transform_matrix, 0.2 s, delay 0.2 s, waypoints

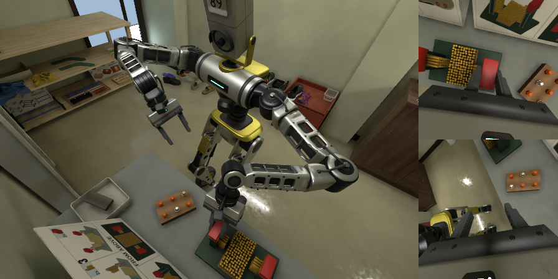R 349 55 246, -17 52 -84, 97 -4 -23, 70. L 437 362 123, 38 19 -91, 24 -97 -11, 29. Base. Camera 611 479 754, -48 -49 -73, -74 67 4
right matrix: 0.154 0.973 -0.171 0.349 0.854 -0.044 0.519 0.055 0.497 -0.226 -0.838 0.246; gripper: 0.070
left matrix: 0.894 0.239 0.378 0.437 0.177 -0.965 0.193 0.362 0.411 -0.105 -0.905 0.123; gripper: 0.029
base: 0.000 0.000 0.000

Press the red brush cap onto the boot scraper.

right matrix: 0.155 0.975 -0.161 0.349 0.853 -0.050 0.519 0.055 0.498 -0.217 -0.839 0.246
left matrix: 0.894 0.240 0.378 0.436 0.177 -0.965 0.193 0.362 0.411 -0.106 -0.905 0.119; gripper: 0.000
